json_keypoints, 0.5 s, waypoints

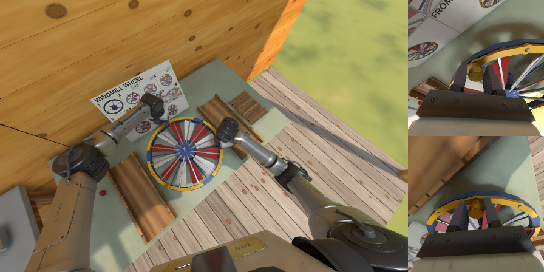R 415 -165 109, 0 0 -100, -100 4 0, 33. L 613 110 109, -1 0 -100, -36 -93 1, 34. Base. Head -15 69. Camera 214 -14 800, 35 -9 -93, -26 -97 0
{"right": {"points": [414.5, -165.3, 229.0, 441.6, -166.4, 109.1, 388.1, -164.4, 109.0]}, "left": {"points": [613.8, 110.7, 229.5, 603.5, 85.3, 109.6, 622.7, 135.2, 109.4]}, "base": [0.0, 0.0, 0.000], "head": [-0.261, 1.199]}

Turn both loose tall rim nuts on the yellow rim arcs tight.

{"right": {"points": [415.2, -164.8, 229.3, 430.5, -142.4, 109.4, 401.2, -187.1, 109.2]}, "left": {"points": [613.3, 111.6, 229.2, 629.2, 89.2, 109.4, 596.9, 131.9, 109.1]}, "base": [0.2, 0.0, 0.001]}
